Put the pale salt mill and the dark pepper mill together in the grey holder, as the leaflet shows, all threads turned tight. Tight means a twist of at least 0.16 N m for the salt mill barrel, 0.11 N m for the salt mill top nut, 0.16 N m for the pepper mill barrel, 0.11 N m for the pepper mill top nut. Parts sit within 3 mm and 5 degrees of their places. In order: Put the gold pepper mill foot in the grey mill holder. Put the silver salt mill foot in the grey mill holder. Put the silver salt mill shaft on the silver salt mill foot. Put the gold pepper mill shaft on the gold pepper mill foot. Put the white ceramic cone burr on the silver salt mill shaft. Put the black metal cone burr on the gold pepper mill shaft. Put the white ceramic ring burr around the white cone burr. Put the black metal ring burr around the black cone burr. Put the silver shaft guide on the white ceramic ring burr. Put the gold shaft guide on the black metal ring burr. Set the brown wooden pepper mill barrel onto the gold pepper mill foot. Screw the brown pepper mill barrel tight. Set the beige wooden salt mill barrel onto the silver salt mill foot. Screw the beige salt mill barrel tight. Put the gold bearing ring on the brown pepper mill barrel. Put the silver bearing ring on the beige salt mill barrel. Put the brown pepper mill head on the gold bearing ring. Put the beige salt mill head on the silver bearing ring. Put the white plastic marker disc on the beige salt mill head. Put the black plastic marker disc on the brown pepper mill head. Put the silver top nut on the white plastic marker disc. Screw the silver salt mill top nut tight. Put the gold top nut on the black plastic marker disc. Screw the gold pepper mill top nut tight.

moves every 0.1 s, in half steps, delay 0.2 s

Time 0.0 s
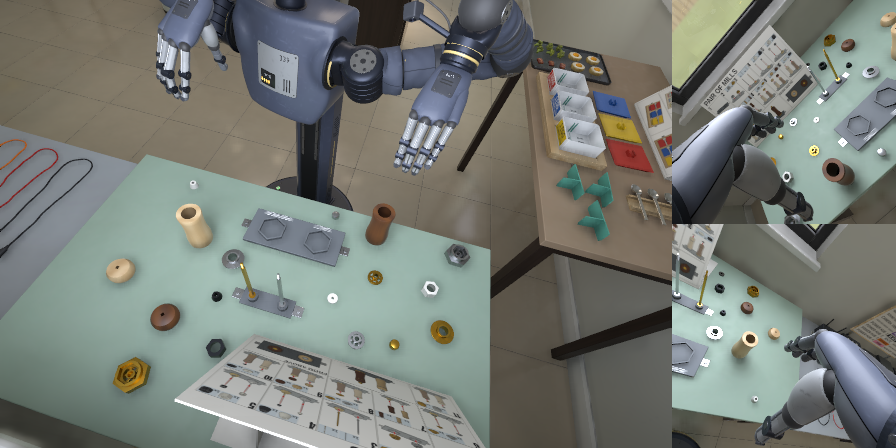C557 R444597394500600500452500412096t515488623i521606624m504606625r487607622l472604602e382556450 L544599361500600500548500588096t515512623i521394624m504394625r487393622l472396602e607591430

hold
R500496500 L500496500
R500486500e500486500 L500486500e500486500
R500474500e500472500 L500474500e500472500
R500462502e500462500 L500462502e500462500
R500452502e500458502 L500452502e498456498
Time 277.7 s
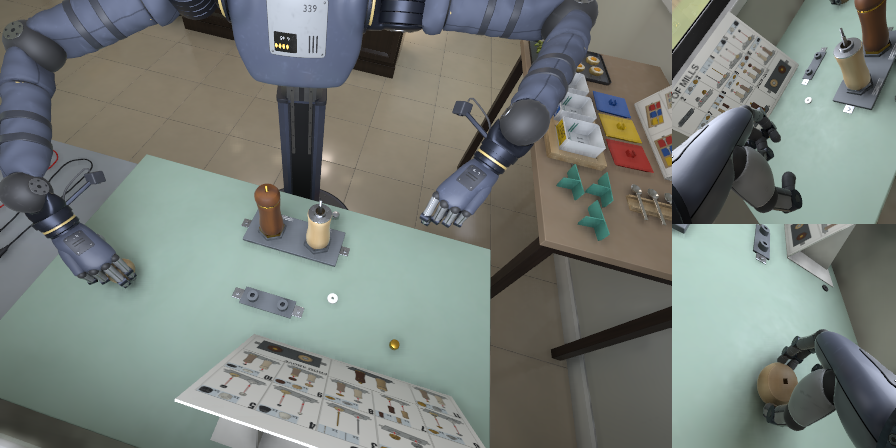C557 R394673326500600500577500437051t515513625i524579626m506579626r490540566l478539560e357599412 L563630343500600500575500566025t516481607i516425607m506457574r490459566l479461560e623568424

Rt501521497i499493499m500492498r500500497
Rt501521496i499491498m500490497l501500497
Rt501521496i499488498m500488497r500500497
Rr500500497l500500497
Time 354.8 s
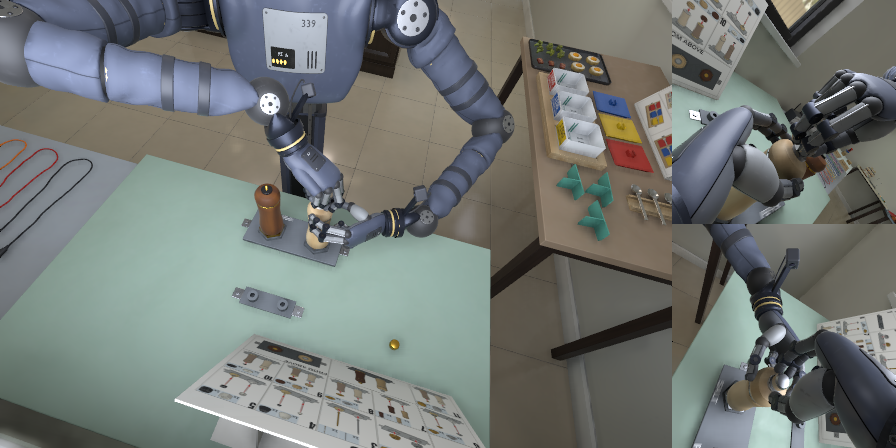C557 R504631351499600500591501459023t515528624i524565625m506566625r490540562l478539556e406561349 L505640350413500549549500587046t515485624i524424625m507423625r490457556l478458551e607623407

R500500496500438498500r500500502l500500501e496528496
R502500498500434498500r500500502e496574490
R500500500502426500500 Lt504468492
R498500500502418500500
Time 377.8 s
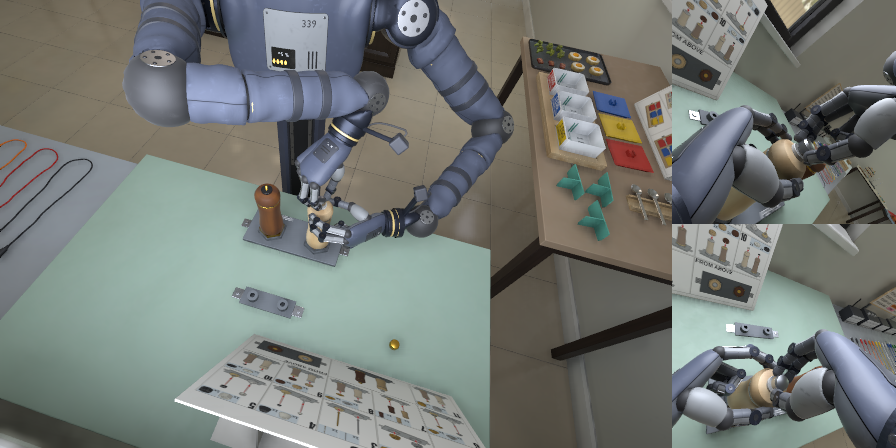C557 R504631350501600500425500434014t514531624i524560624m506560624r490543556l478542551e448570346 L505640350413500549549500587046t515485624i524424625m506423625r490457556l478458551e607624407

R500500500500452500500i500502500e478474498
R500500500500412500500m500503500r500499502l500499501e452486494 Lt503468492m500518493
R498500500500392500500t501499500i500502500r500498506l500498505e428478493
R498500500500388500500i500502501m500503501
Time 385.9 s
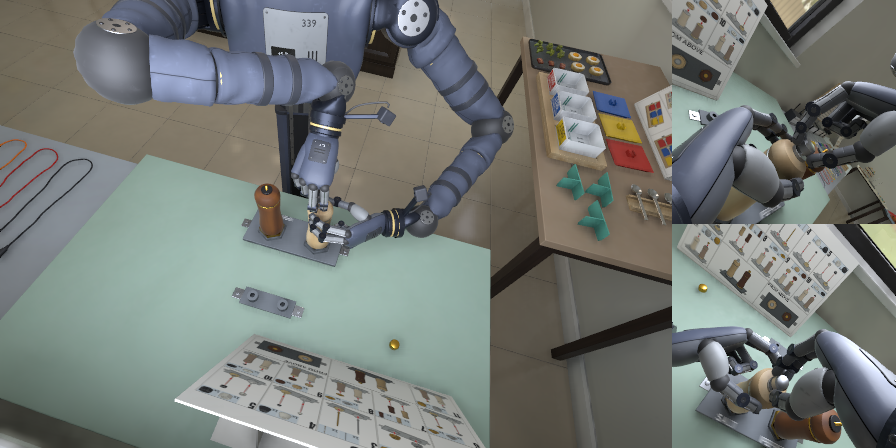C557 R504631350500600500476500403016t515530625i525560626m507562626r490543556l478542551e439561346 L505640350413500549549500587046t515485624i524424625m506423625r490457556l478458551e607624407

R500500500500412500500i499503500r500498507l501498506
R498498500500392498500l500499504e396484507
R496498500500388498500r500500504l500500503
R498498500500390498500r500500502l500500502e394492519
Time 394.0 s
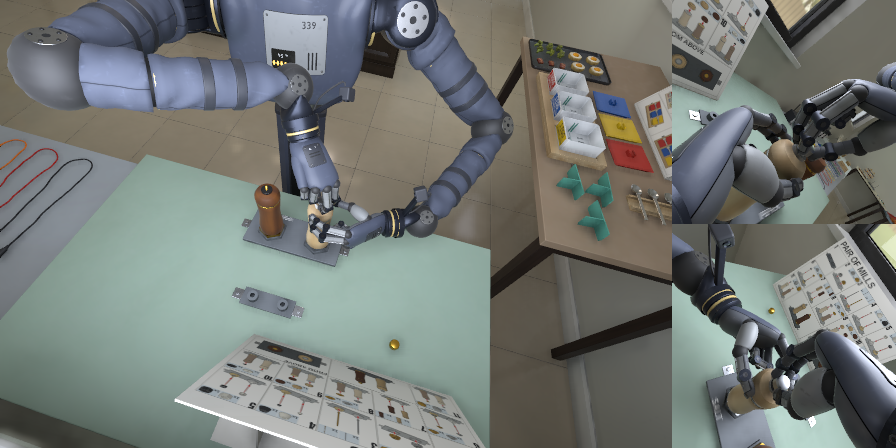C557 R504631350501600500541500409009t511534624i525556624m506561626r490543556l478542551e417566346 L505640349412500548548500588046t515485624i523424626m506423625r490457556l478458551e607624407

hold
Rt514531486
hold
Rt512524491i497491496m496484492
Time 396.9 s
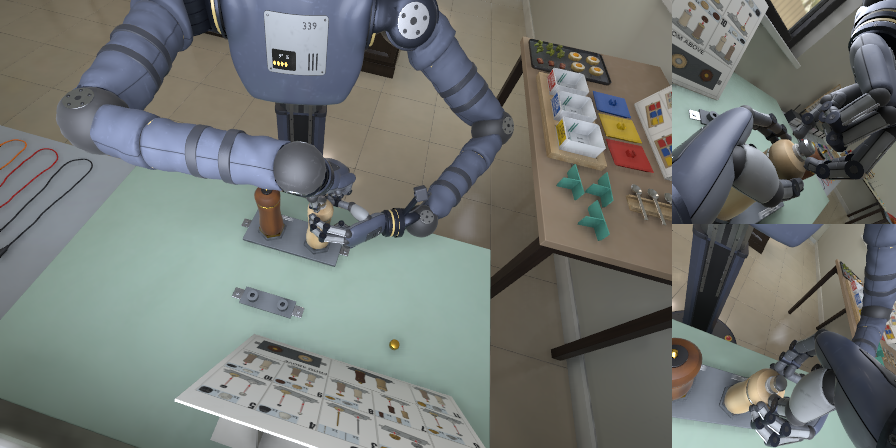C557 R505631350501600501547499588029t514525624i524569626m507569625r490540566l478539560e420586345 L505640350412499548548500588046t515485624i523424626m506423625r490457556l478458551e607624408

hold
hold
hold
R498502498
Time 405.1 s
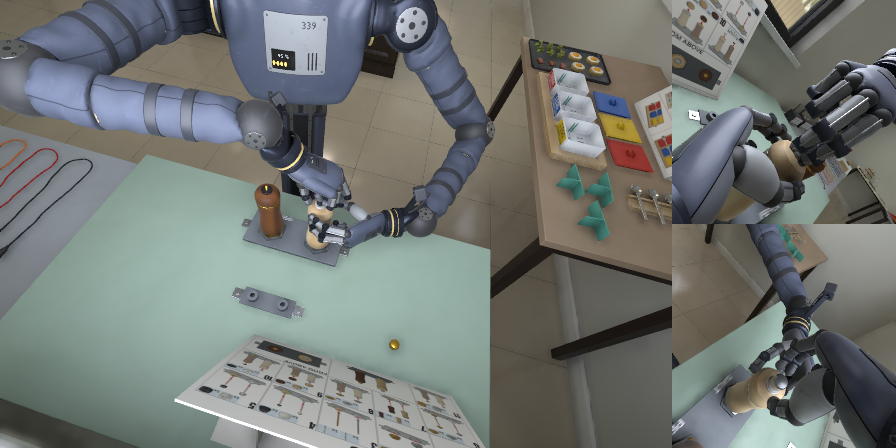C557 R504631350500600500600500501035t514522625i524571625m507571625r490541566l478539559e401573350 L505640350413500548548500587048t515487624i524424625m506423625r490459565l478461559e602633414

Lt502468492i498516497m499518495r500500497l501499497
Rt501505499i500497500m500497500
Rt501506499i500496500m500496500 Lt503468492r500500497l500500498
Rt501506500i500496500m500496500 L500502500
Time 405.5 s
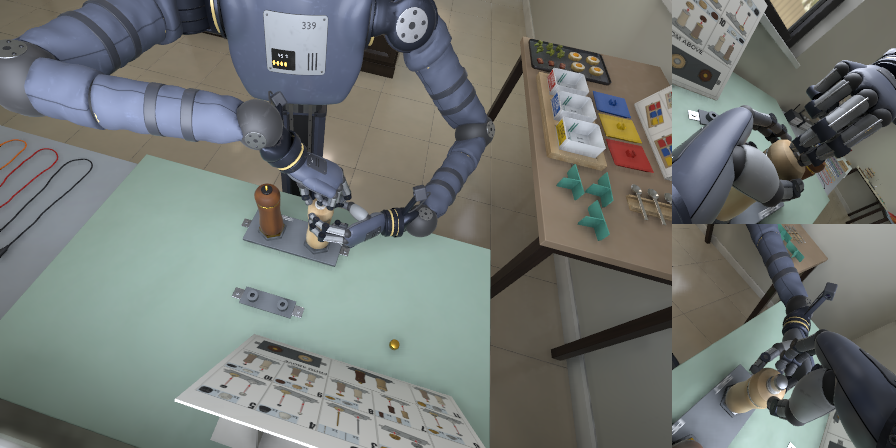C557 R504631350500600500600500501035t514522625i524571625m507571625r490541566l478539559e401573350 L505640350413500548548500587046t515486624i524425625m506424625r490459561l479460555e602633414

R500500502500502500500i500496500m500496500 Lr500499497l500500498
Rt500503500i500496500m500496500
R500500500500502500500t500504500i500496500m500496500
R500500498500504500500t500504500i500496500m500496500 Lr500499498l500499498
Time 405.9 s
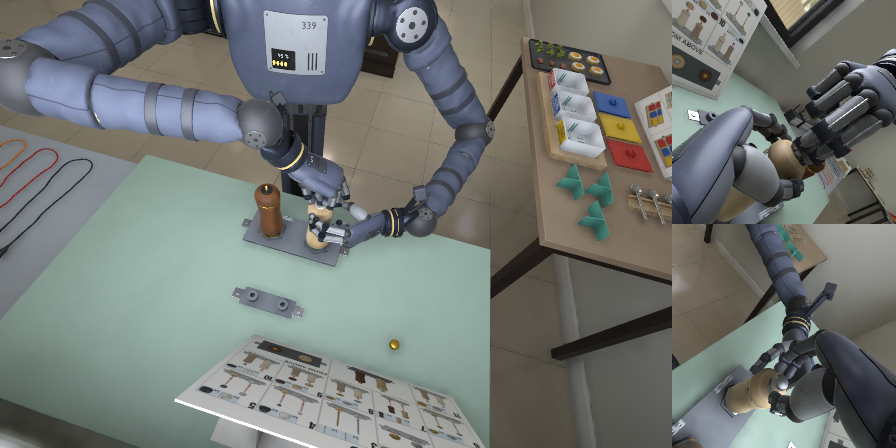C557 R504631350500600500600500501023t515528624i524566625m507566625r490541566l478539559e401573350 L505640350413500548548501587046t515486624i524425625m506424625r490459559l479460553e602633414

Ri500496500m500496500
R500500500500502500500t500499500i500496500m500496500
R500500500500502500500i500496500m500495500 Lt502468492r499499499l500499499
R500500500500508500500t500502500i499500500m499500500
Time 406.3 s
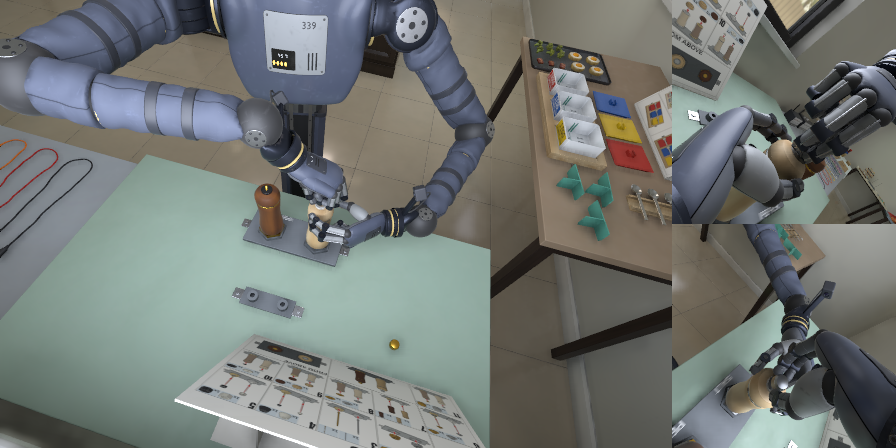C557 R504631350500600500600500499016t515531625i524562625m507562625r490541566l478539559e401573350 L505640350413500548548501587046t515486624i524425625m506424625r490458556l478459551e602633414

R500500500500532500500t500510498i499498499m499498499r500500499l500500499
R498502500500554500500t501517495i499495498m499495497r500500497l501500497
R500500500500542500500t502520493i499492497m500492496
Rt503515495m500493497r500500497
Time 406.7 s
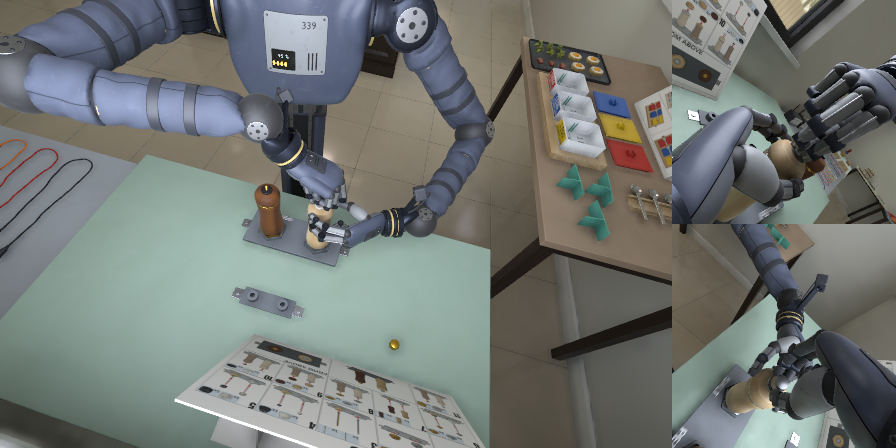C557 R504631350500600500598500483014t514532624i523561625m506561625r490541565l478539559e401572350 L505640350413500548548501587046t515485624i524425625m506424625r490457556l478458551e602633414

Rt504511497i499494498m500494498r500500497l501501497
Rt504513496i499493498m500494498
Rt504515495i498493498m500493497r500500497
R500500500500504500500t505520493i498490497m499491496r500501497l500500498
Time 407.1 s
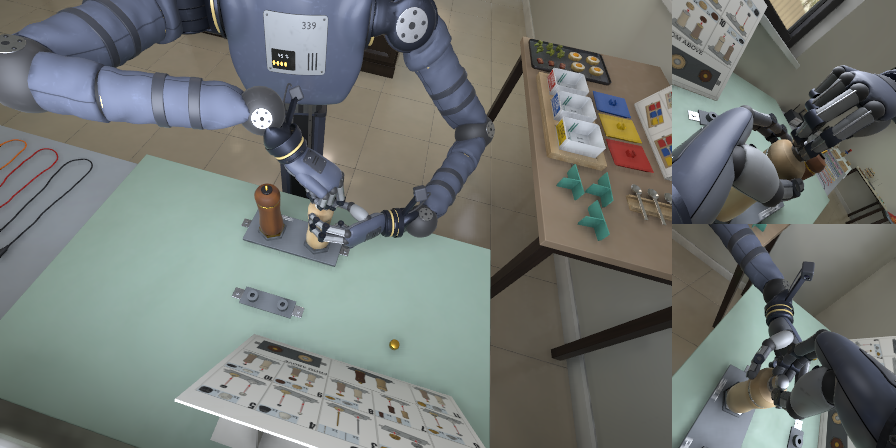C557 R504631350500600500595500470012t514533624i524560625m506560625r490541561l479539555e402572350 L505640350413500548548501587046t515485624i524425625m506424625r490457556l478458551e602633414

R500500500500520500500t506528488i497487495m499488494l500500498
R500498500500534500500i497486494m499487493r500501497
R502498500500526500500t507529487i497485494m500486493l500501498
Rr500501498
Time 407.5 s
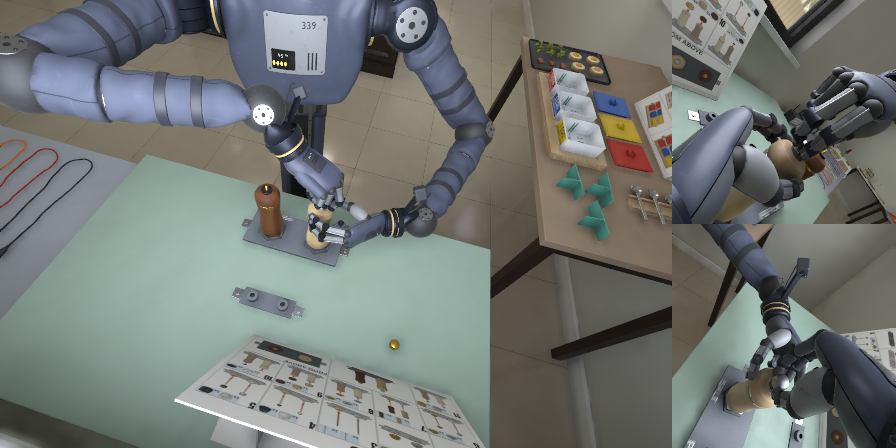C557 R504631350500600500592500462011t513534624i524559625m506560625r490541558l479540553e402572349 L505640350413500549549501587046t515485624i524425625m506424625r490457556l478458551e602633414

R500498498
R500498498498502500500
Rt509530487r499501499l500501500
hold
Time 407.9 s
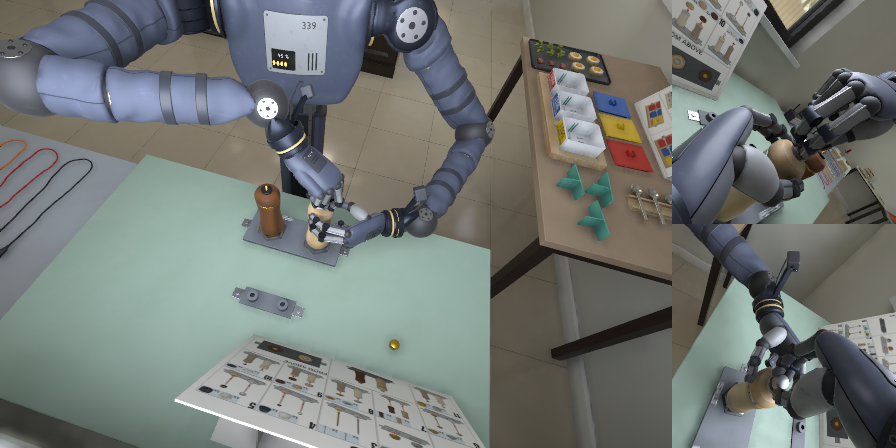C557 R504631350500600500589500454010t512534624i525558625m507560625r490542556l478541551e403572349 L505640350413500549549501587046t515485624i524425625m506424625r490457556l478458551e602633413

R500498500500502500500
R500500500500518500500t510530487e506496496
R500500500500532500500
R500498500500524500500
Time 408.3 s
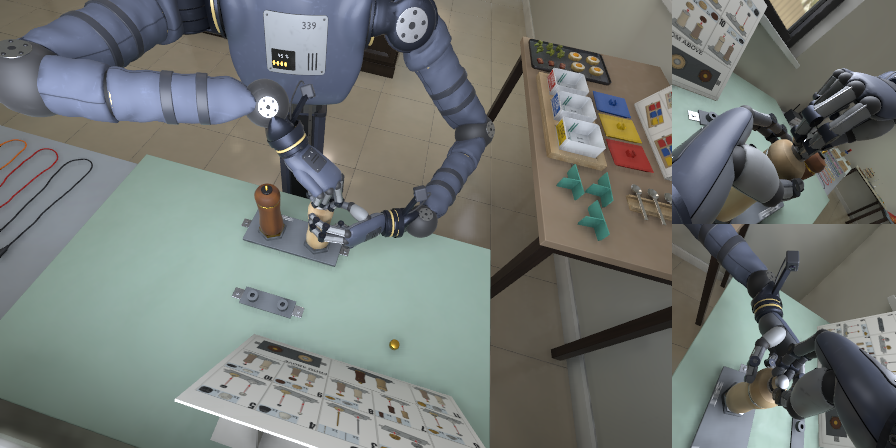C557 R504631350500600499588500452010t512534624i525559625m507560625r490543556l478542551e403573349 L505640350413500549549501587046t515485624i524425625m506424625r490457556l478458551e602633413

Rt512530487i496485494m498485493
R500500500500502500500
hold
R500498500500504500500t514530487
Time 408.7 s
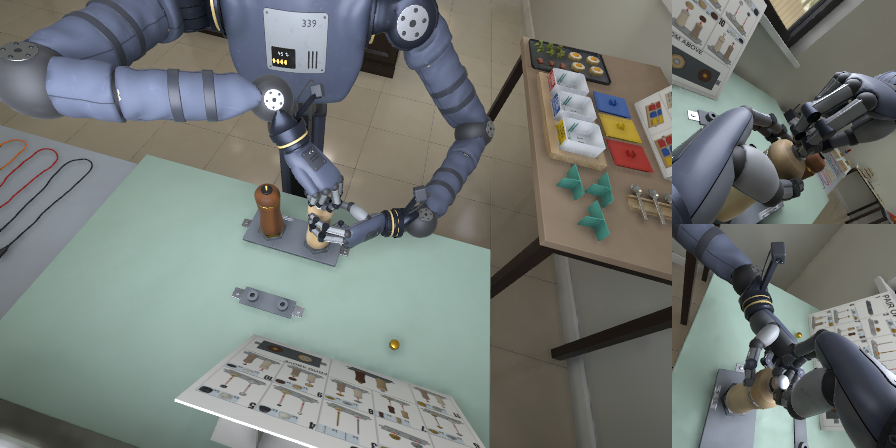C557 R504631350500600500581500441011t511534624i524559625m507560625r490543556l478542551e405573348 L505640350413500549549501587046t515485624i524425625m506423625r490457556l478458551e601633413

R502500500500518500500
R502500500500532500500
R502498502500524500500
R502500502500510500500t514531486
Rt514531486i497483493m499490495
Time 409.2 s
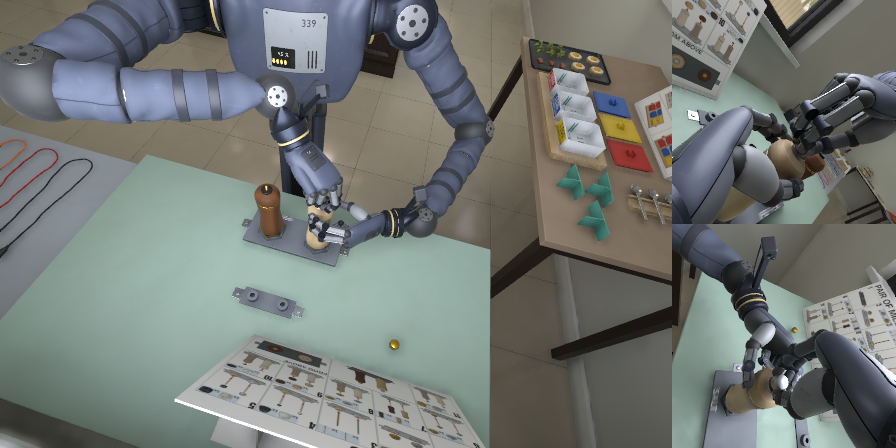C557 R504631350500600499573499432011t512534624i524559625m507559625r489543556l478542551e407574347 L505640350413500549549501587046t515485624i524425625m506424625r490457556l478458551e601633414

hold
R502500502500504500500
R502500502502518500500e520492496
R502500502502530500500i495482492m499493496
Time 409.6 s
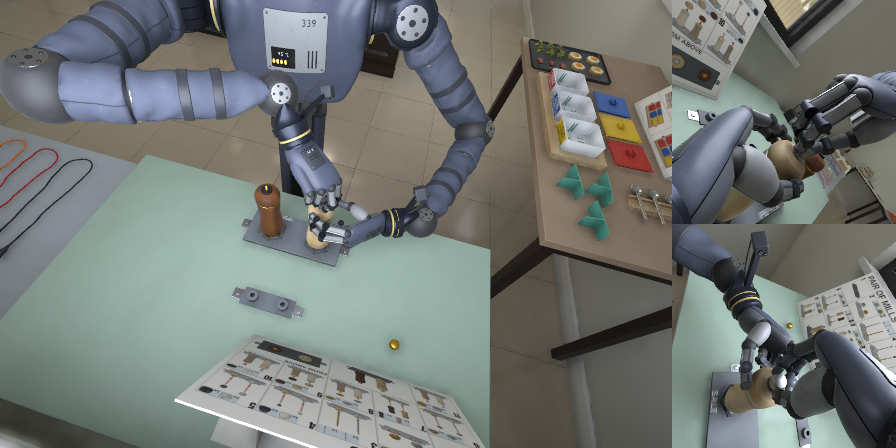C557 R504631350500600499570499429009t513534624i525559625m506555623r490543556l478542551e408574347 L505640350413500549549501587046t515486624i524425625m506424625r490457556l478458551e601633414

R504500502500524500500
Rt516531485
R502500502
hold
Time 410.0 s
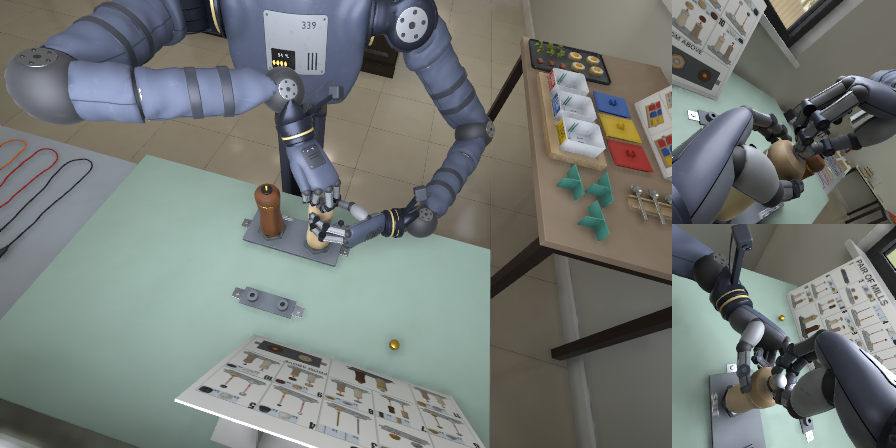C557 R504631350500600500559500419008t512535624i525559625m506555623r489543556l478542551e412573346 L505640350413500549549501587046t515486624i524425625m506424625r490457556l478458551e602633413

Rt513523490i496486494m500495497 Lt501475495i498511498m500513496
Rt505508498i498495498m500498499 Lt500491499i499504499m500505499
R502500502500498500500t500499500i500501500m500501500 Lt500501500i500499500m500499500
Rt500498500i500502500m500502500 Lt500502500i500498500m500498500
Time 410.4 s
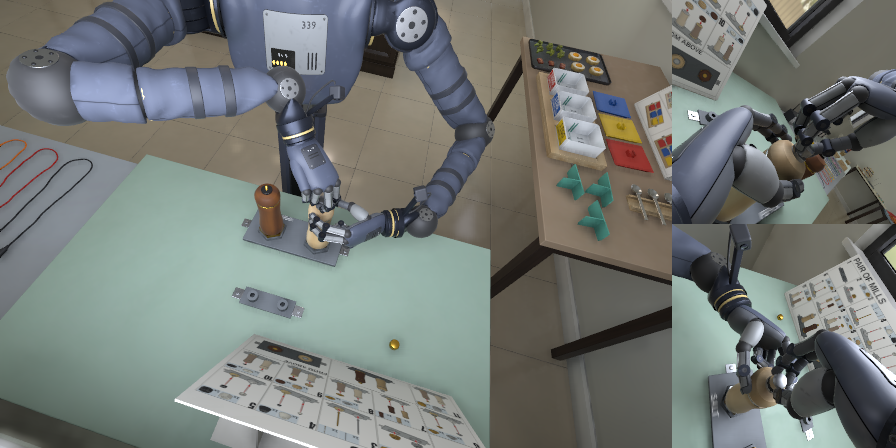C557 R504631350500600499558499419008t512535623i525560625m506556623r489543556l478542551e412573346 L505640350413500549549501587046t515486624i524425625m506424625r490457556l478458551e602633413

Rt501497500i500503500m500503500 Lt500503500i500497500m500497500
R502500500502498502500t502496500i500504500m500504500 Lt500503500i500496500m500496500
R502498500500494502500t504489500i499511500m500513501r500498504l501498502 Lt500509500i500487500m500489500r500500503l500501504
R500490500500484500500t504489500i499508500m500513501r500499504l501497503 Lt500512500i500484500m500485500r500501504l500501503
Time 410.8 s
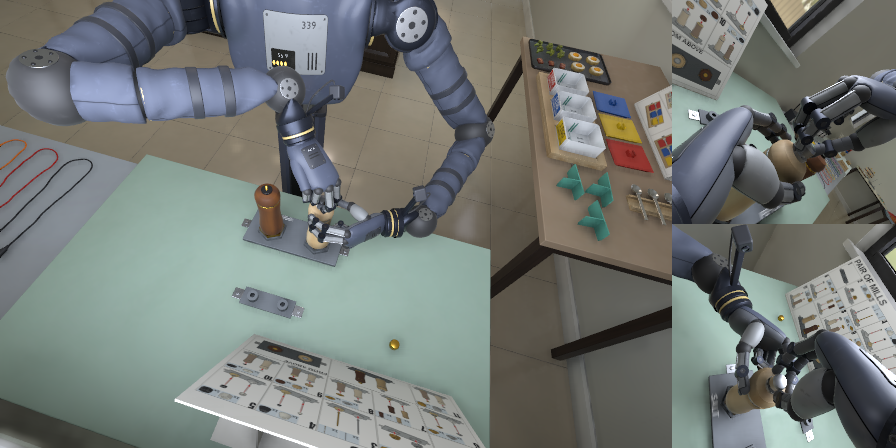C557 R504631350500600499559499419014t510531624i525562625m506558623r489543556l478542551e412573346 L505640350413500549549500587053t515490624i524422625m506422626r490457556l478458551e602633414

R498480500500474500500t503492500m501509501r500498507l500499504 L502500500t500509500r500502507l501502506
R498474500500468500500t501498500i499501500m501503501l500499503 L510500494r500501504l501501502
R500474500500466498500t501501501r500500504 L522498486r500500504l500500502
R500476500500466498500r500500502l501500502 L538498478r500500502l500500502
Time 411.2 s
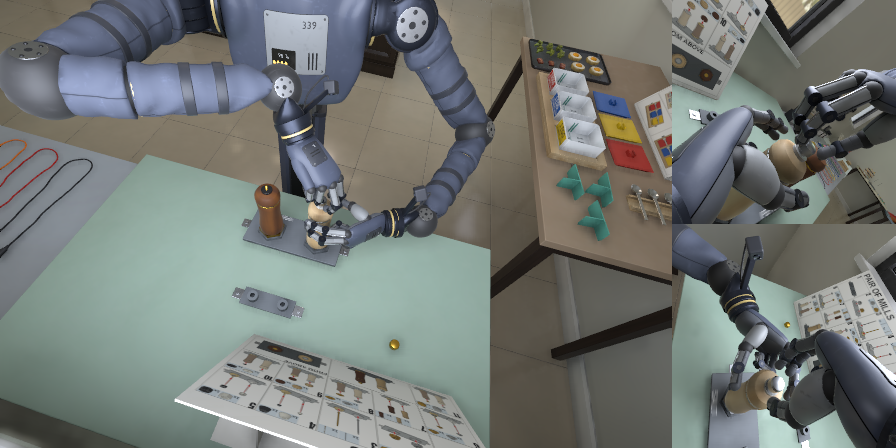C557 R504629350499600500570500429036t515521624i524571625m506571624r490541561l478540555e409572347 L505640350413500548548500587079t515501624i524407626m506407626r490459561l478460555e602633414

R500476500500466500500r500500502l501500502 L548500472r500500502
R500476500500466502500t500501500r500500502 L548500472r500500502
R500478500502468500500l500500502 L542500476r500500502l501500502
R500484500502480500500r500500501l500500502 L524500488
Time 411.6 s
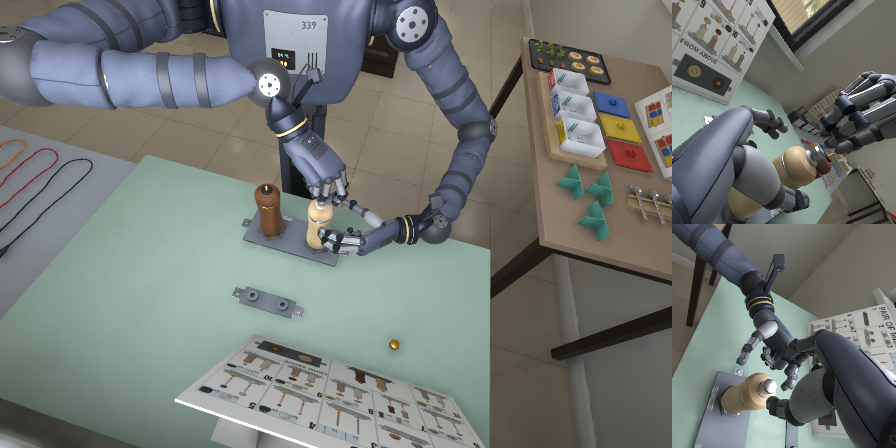C557 R504623350500600499586500449034t515522625i524571625m507571625r490541565l479539557e404569349 L513640345412500548548500588080t515501624i524406625m506406626r490459564l478460558e603632413

Lr500501501e506492496
Ll500501501
L500500500
R496500500 L500500496500500498500t500496500i500504500m500504500
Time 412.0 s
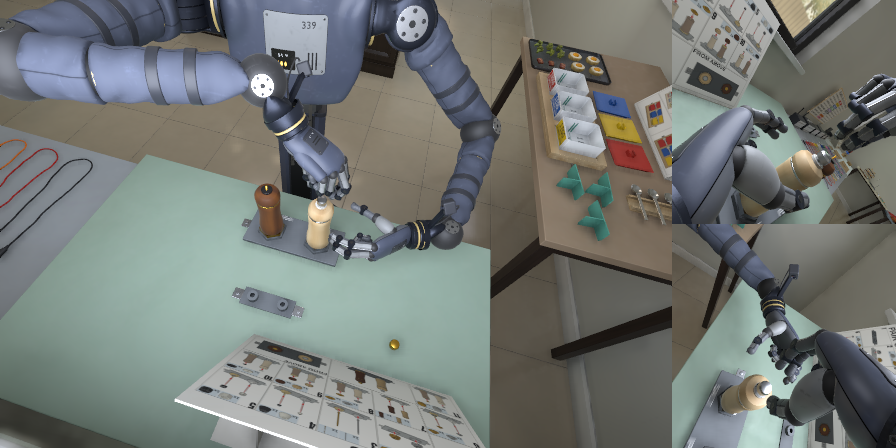C557 R504621350499600500591500459034t515522625i524571625m507571625r490541566l478539559e402567350 L518640343412500548548500588080t515501624i524406625m506406626r490459566l479460559e604630412

R480494494500502498500e478494510 L506494482494506490500t500488500i500512500m500512500
R460486490500504498500e460490520 L514490468488512480500t500488500
R434486483500506500500e436494531 L520492458484516474500t500488500i500511500m500512500
R416488479500506500500e418498545 L520498456482516472500t500490500i500505500m500505500
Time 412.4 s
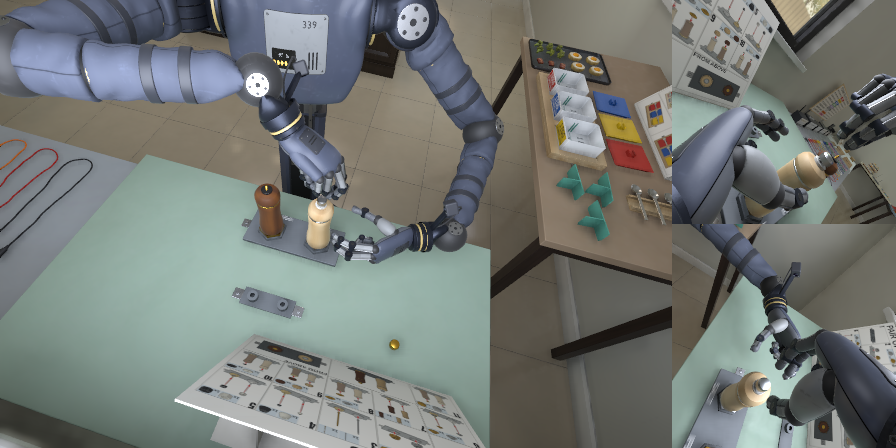C557 R502620349500600500591500458034t515522625i524571625m507571625r490541566l478539559e400566350 L519640340414506551551500586066t515495624i524413626m506413626r490460566l478461560e604629410

R404492475500506500500e407502557 L520500454480516472500t500497500i500505500m500505500
R398496473500508500500e409508565 L520504456478518472500t500497500i500505500m500504500
R396500473500510502500e415512569 L520508458478518474500t500502500i500501500m500501500
R394504473500508502500e421514575 L518510458478516474500t500492499i500504499m500504499r500500499l501499499
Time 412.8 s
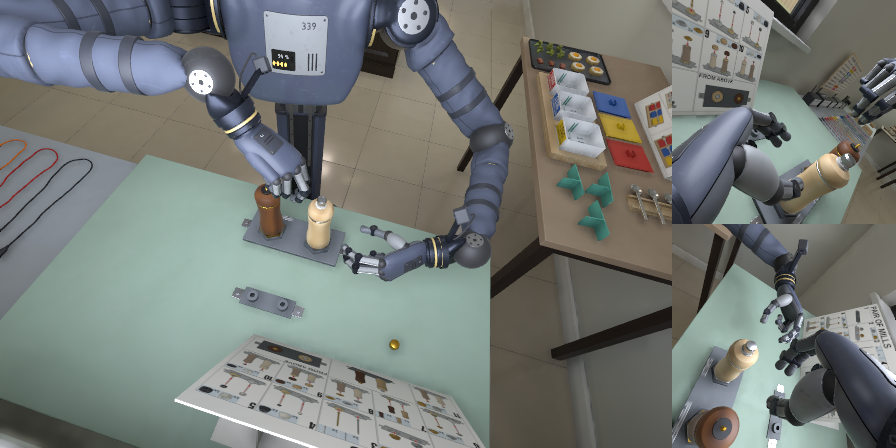C557 R484618345500600500589499454034t515522625i524571625m507571625r490541566l478539559e384566360 L524640331424529558561500579048t515485624i524422626m506422626r490460566l478461560e604624397

R394508473500508500500e429518579 L518510458476516474500t500498500i500501500m500501500r501500500l501500500
R394508473500508500500e439516579 L520510458474518476500t500492499i500505499m500505499r500500499l500500499
R396510473500508500500 L520512460474518478500t500501500i500500501m500499500r500500501l500500501
R396512473500510500500 L518516460474516478500i500499500m500499500
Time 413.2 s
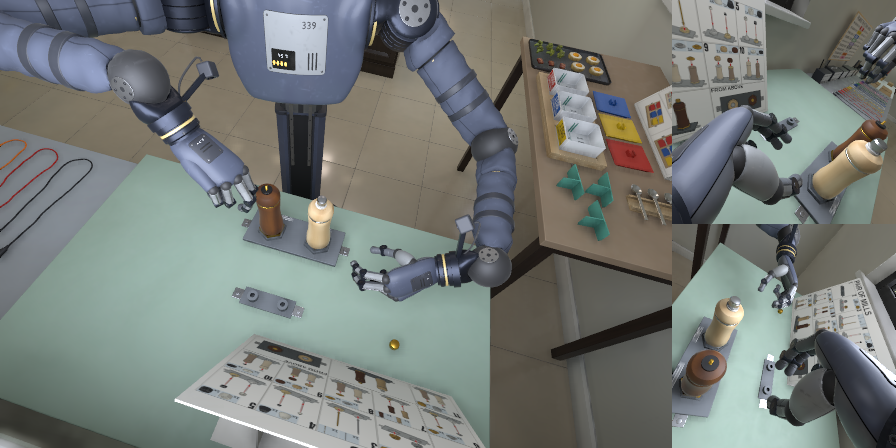C557 R461619339501600499586499448034t515522625i524571625m507571625r490541566l478539559e366569376 L529643322440552560571500571041t515481624i524425625m506425625r490460566l479461559e600619386

R396516473500510502500 L518516460474516478500
R398518473502508502500 L518516462474516478500
R402520473502508500500 L518516462472516480500l500500499
R406522475500508500500 L518518462472516480500
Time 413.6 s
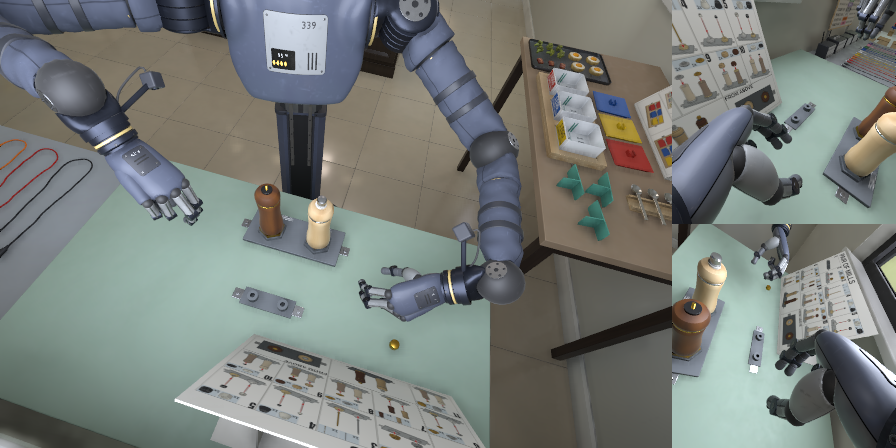C557 R439622333500600499582500443034t515522625i524571625m507571625r490541566l478539559e356573392 L534647313457572555579500561042t515481624i524425625m506425625r490460567l479461560e595615377

R418524479500506502500 L516520464472518482500
R434524483500506502500 L516520466470518482500
R452522488 L518522466470516484500
R466518492500504500500 L520524466470516484500
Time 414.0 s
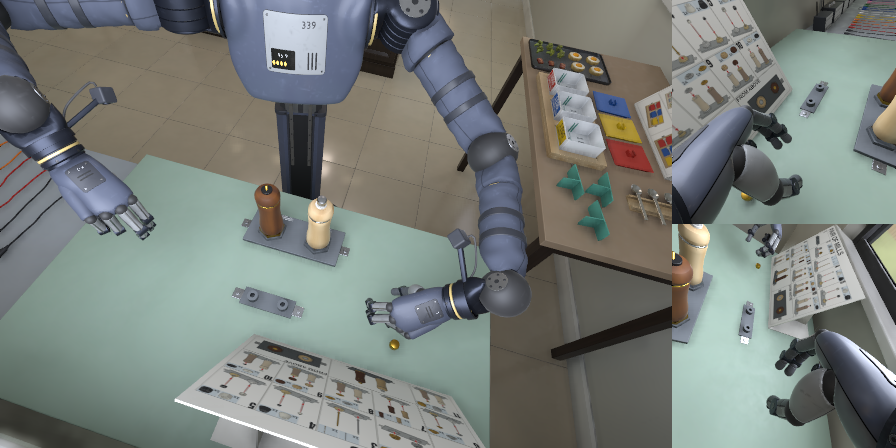C557 R420626328500600500579500439034t515522625i524571625m507571625r490541566l478539559e352576403 L538652305475587543586500551042t515482624i524425625m506425625r490460567l478461559e591612371

R484510496 L518524466468516486500
L516526468468516486500
L516530470468516488500
L516530472468516488500
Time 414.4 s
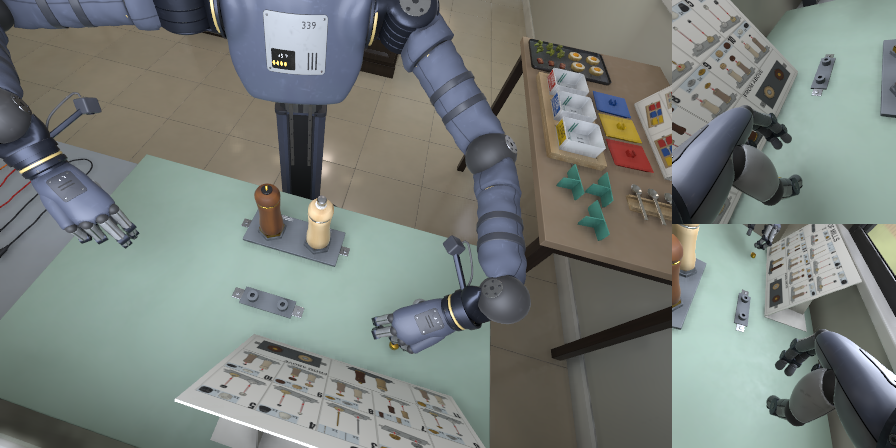C557 R414630326500600500578500437034t515522625i524571625m507571625r490541566l478539559e351577406 L543657297489596524592500540042t515482624i524425625m506425625r490460567l478461559e589611368

L514530478472514490500
L510526484478512494500
L506516490486508496500
hold
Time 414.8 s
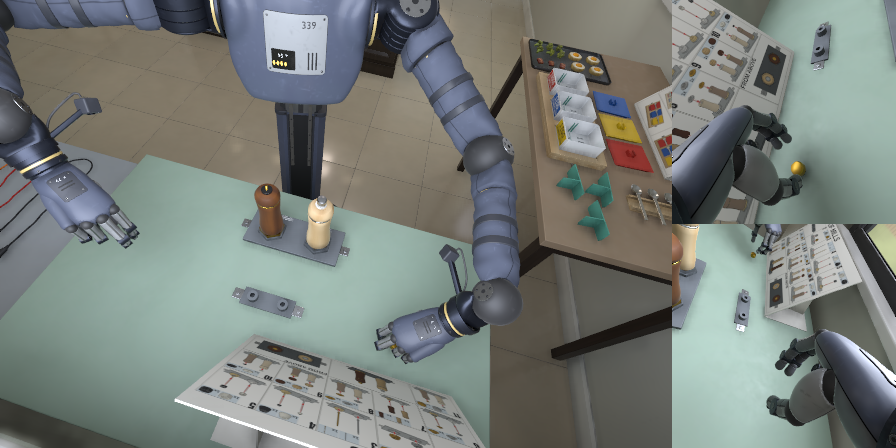C557 R414630326500600500578500437034t515522625i524571625m507571625r490541566l478539559e351577406 L546663291498600506595500531042t515482624i524425625m506425625r490460567l478461559e588612369

hold
hold
L500512502t500496500i500504500m500505500
L500524502
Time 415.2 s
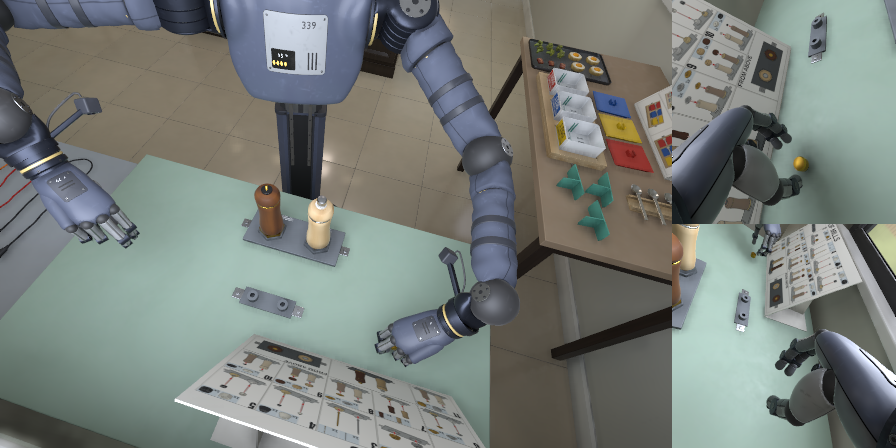C557 R414630326500600500578500437034t515522625i524571625m507571625r490541566l478539559e351577406 L547665290500600500596500527042t515482624i524425625m506425625r490460567l478461559e588613369

L500532502t500496500i500504500m500505500
L500530500t500497500i500504500m500503500
L500526500t500499500i500501500m500501500r500500499
L500518500t501489498i499505499m500506498r500500498l501500499
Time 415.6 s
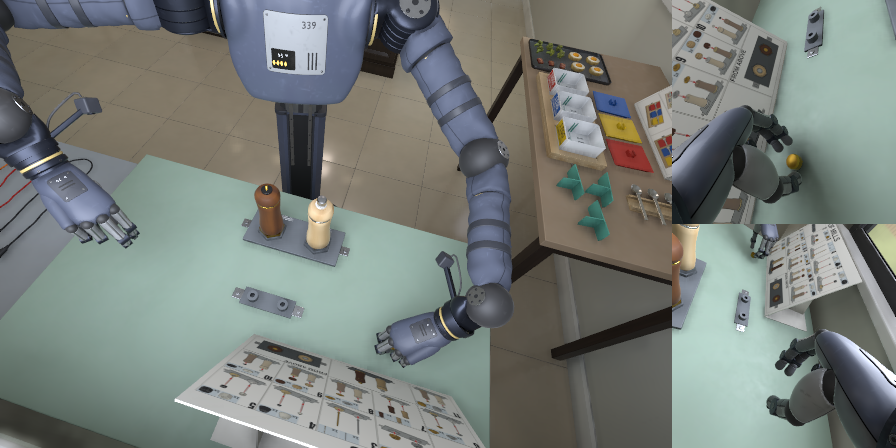C557 R414630326500600500578500437034t515522625i524571625m507571625r490541566l478539559e351577406 L547671290500600500596500527034t515478624i524429625m506430625r490460567l478461559e587614370

L500508500t500498500i500501500m500501500r500500499l501500500
Lt501488497i499506499m500506498r500500498l500500499
Lt499504501i500498501m500498501r500500501l500500501
L500500500i500499501m500498501
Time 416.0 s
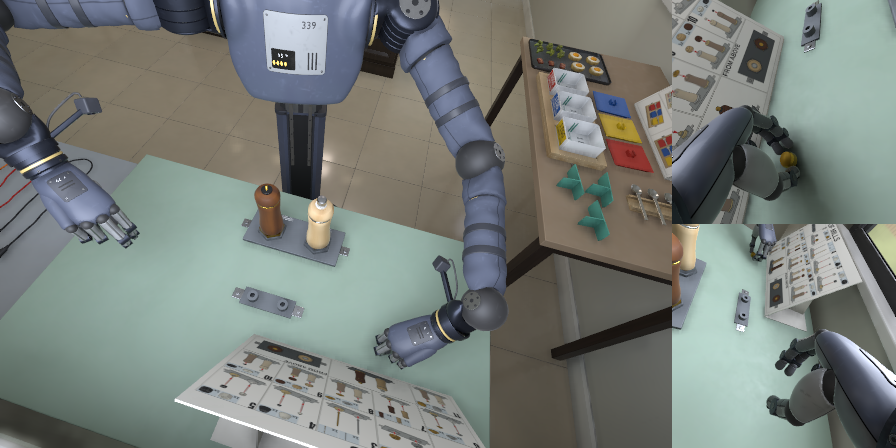C557 R414630326500600500578500437034t515522625i524571625m507571625r490541566l478539559e351577406 L547674290500600500596500527024t516472623i523432625m506433624r490460565l479461559e586616369

Li501497501
Lt500499501i501504500m500503501
Lt500496501i500506500m500505500
Lt500495500i500506500m500505500
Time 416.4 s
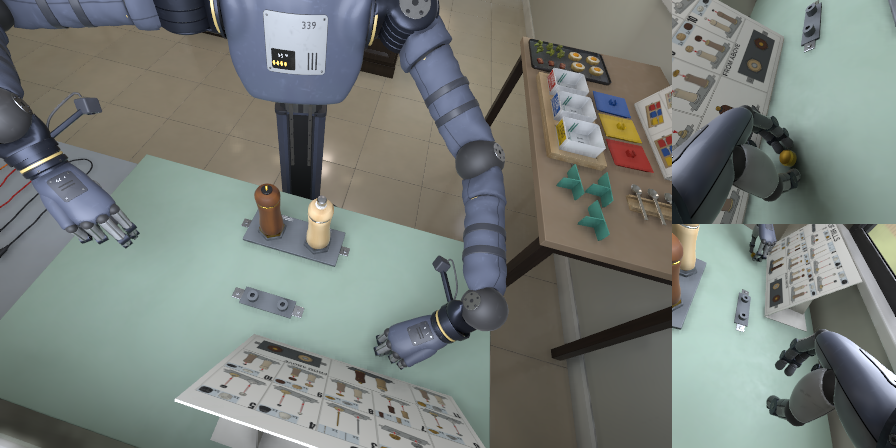C557 R414630326500600500578500437034t515522625i524571625m507571625r490541566l478539559e351577406 L547674290500600500596500528028t515475624i524431626m506432625r490460566l479461560e586616369

Lt500495500i500506500m500506500
Lt500494500i500506500m500505500
Li500506500m500506500
Lt500498499i500502499m500502499
